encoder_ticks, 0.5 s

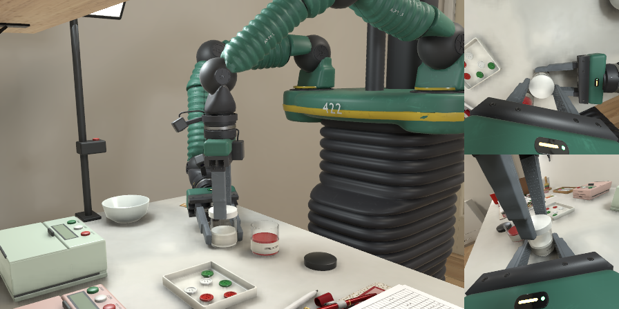R joints 18 86 22 86 92 47 8, 577 23 19, 39 85 -34, 91 -42 0, 53. L joints -14 61 8 70 -9 49 157, 577 24 77, -1 1 -100, -72 -69 0, 58. Torso joints 649. Camera 1106 721 341, -61 -77 -17, -78 63 -2
2257,3023,2298,3025,3099,2588,2135,53,1886,2747,2135,2846,1946,2611,3838,58,649

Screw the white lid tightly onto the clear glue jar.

2256,3025,2297,3022,3097,2588,2138,43,1886,2747,2133,2851,1946,2602,3839,48,649
